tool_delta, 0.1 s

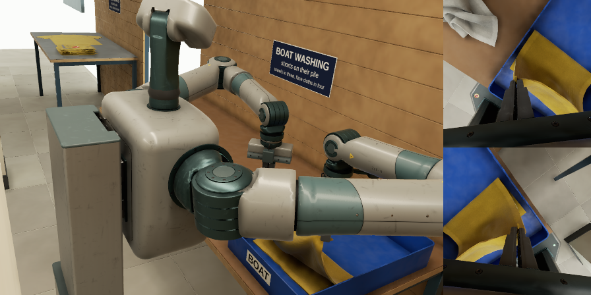R 320 598 854, 4 100 3, -27 3 -96, 4. L 188 606 1075, 4 100 2, 96 -4 -27, 3. Base. Camera 1611, 3 40 92, 100 -8 0

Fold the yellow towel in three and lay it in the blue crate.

R490512509499499500496 L488489509501500500498 B500500500
